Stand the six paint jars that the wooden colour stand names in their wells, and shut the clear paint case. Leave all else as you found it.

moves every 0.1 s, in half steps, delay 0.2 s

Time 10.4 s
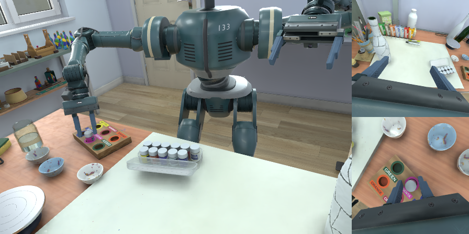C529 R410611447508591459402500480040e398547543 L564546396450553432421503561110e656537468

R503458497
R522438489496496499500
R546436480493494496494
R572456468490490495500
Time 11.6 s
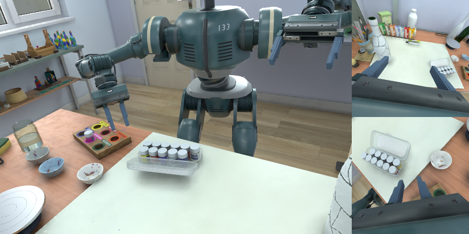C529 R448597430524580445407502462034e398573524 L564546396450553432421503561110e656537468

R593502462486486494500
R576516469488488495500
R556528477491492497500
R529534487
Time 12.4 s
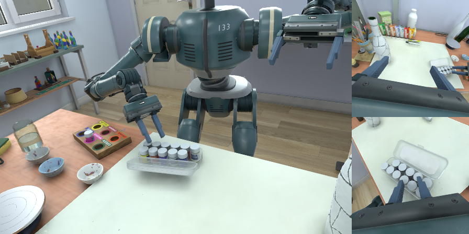C529 R474604419535571439413500451034e409591505 L564546396450553432421503561110e656537468

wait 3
R500508500
R500518500
R500520500
R500518500
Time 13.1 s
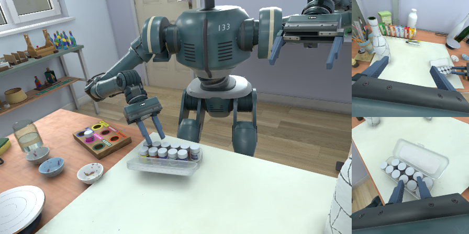C529 R474605419535571439413500451034e409592506 L564546396449553432421503561110e656537468

hold
R500504500
hold
R500502500500498500490
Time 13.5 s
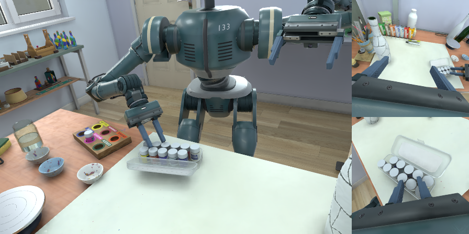C529 R474608419535571439413500451034e409593507 L564546396450553432421503561110e656537468

hold
hold
R500502500500500500495
hold
hold
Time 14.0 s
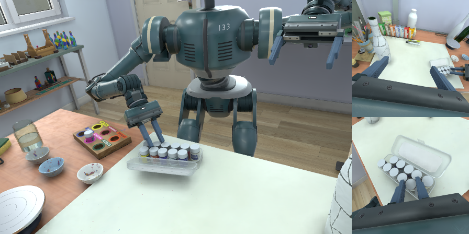C529 R474608419535571439413500450028e409593507 L564546396450553432421503561110e656537468

R502480499
R500458500
R499432498
R492422500500502500500
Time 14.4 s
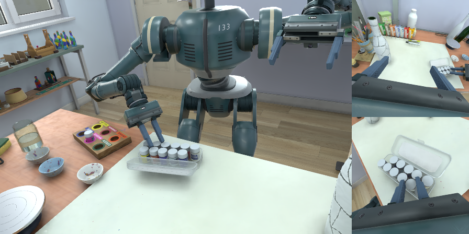C529 R474607419535571439413500450027e409592507 L564546396450553432421503561110e656537468

R466434510500506500500
R435456520500508500500
R412478527500510500500
R402496529500512500500
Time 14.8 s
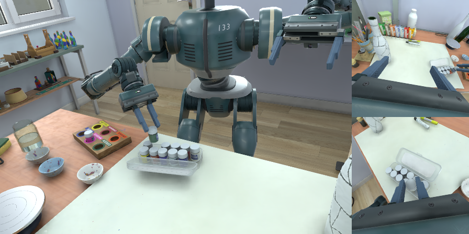C529 R471592419534571438412500452027e407587503 L564546396449553432421502561110e656537468

R399504531500514500500
R395504532500514500500
R395504534502512499500
R399506533502512499500
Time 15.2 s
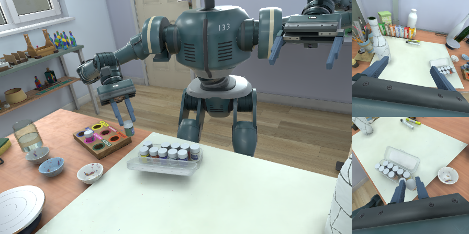C529 R451590426529571435409500459027e399576523 L564546396449553432421502561110e656538468

R407512530500512500500e508348569
R418522525498512501500e516380545
R441536518e513438521
R467552510501504502500e502486501
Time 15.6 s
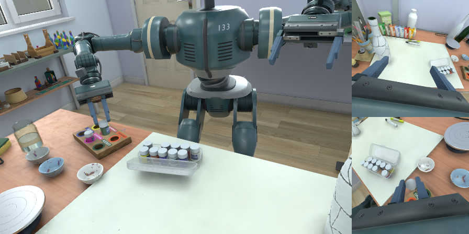C529 R428592433523571433405501468027e399542544 L564546396449553432421502561110e656537468

R489550503
R498538501
R501520502
hold
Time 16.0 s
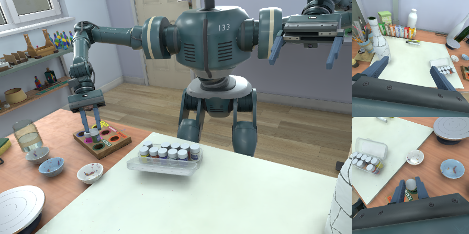C529 R422601435520571432404500471027e399541543 L564546396449553432421503561110e656537468

hold
hold
hold
R500510500499500498500
R500522500
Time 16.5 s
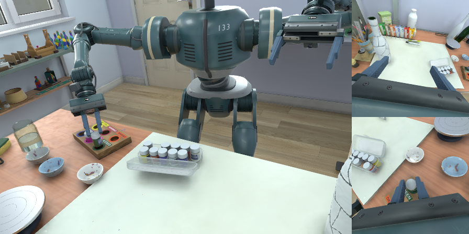C529 R422603435520571432404500471027e399542543 L564546396450553432421503561110e656537468

R500528500
R498524501500500500513
R498514501
hold
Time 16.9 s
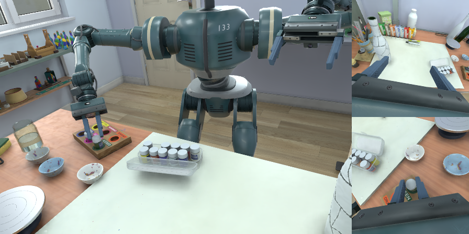C529 R422608435521571432404501471027e398544543 L564546396450553432421503561110e656537468

R500500500
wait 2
R500478500
R506456498502500501496
R529444491507502502500
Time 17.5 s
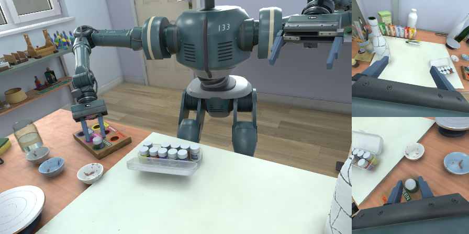C529 R422609435521571432404501471040e398545542 L564546396450553432421503561110e656537468

R554448484511504503500
R568468477516508504500e489632449
R574488474516510504500e501656412
R583498471518508505500
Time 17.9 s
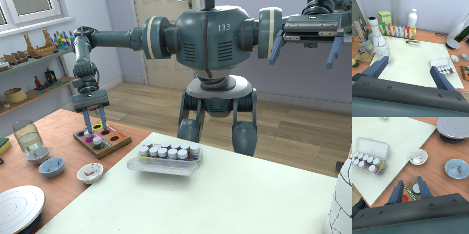C529 R427599434519574435404501472036e398549541 L564546396449553432421503561110e656537468

R592502472520508504500
R598502471521508506500
R600502472523510506500
R589510475520510504500
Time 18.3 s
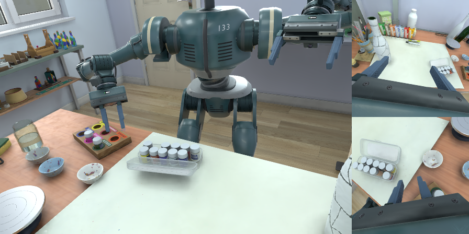C529 R444597428513582444402501479036e400578518 L564546396450554432421503561110e656537468

R570524481516506504500
R547534488511504503500
R521534494
R508526498
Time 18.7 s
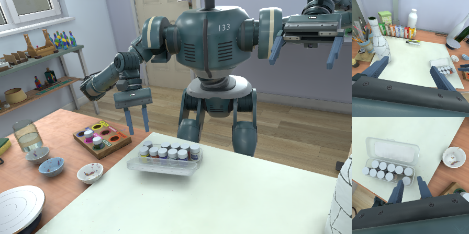C529 R463600422507590456401500486036e411586491 L564546396450553432421503561110e656537468

R502514501
R501504502
hold
hold
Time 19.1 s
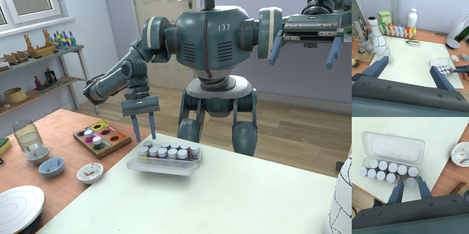C529 R466605421506591458401500487036e413588490 L564546396450553432421503561110e656537468

hold
R500504500500504500500
R500508500500508500500
R502514499500510500500
R502516499500508500500
